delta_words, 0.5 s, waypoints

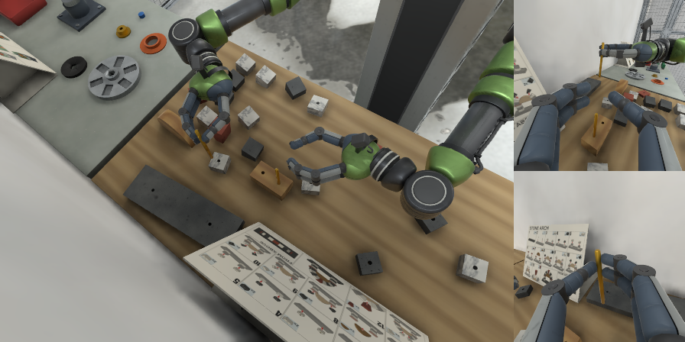R -175 505 314, -14 9 -99, -99 0 14, 4, tips 0 -11 146, 12 10 147, -12 10 147. L 10 542 276, -99 9 14, 14 0 99, 25, tips 0 22 146, 12 -21 147, -12 -21 147. Base. Camera 739, -12 91 41, 99 13 0

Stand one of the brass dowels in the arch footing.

R right 1 down 85 near 1 tipaway 1 ccw 3 tipleft 5 close 4t500505499i500496499m500496499 L right 6 down 87 tipaway 0 open 1t500500500i500500500m500500500 B500500500
